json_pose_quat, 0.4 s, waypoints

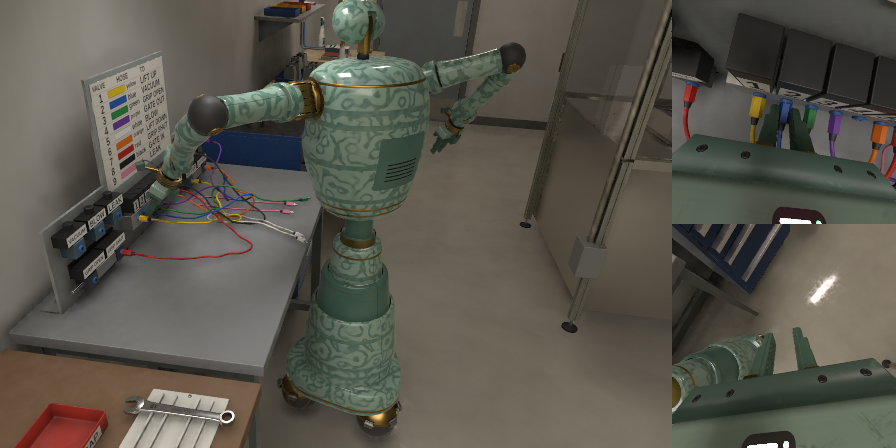R 106 -482 153, 49 0 -87, 1 -100 0, 26. L 262 620 107, 35 37 -86, 72 -70 0, 16. Base. Camera -1147 1040 827, 68 -56 -47, -61 -79 5
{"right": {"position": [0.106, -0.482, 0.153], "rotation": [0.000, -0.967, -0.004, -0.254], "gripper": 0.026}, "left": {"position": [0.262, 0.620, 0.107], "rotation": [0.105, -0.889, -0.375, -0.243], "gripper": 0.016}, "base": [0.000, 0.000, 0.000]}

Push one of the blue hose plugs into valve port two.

{"right": {"rotation": [0.001, -0.968, -0.004, -0.250]}, "left": {"position": [0.260, 0.617, 0.108], "rotation": [0.104, -0.889, -0.374, -0.242], "gripper": 0.031}}
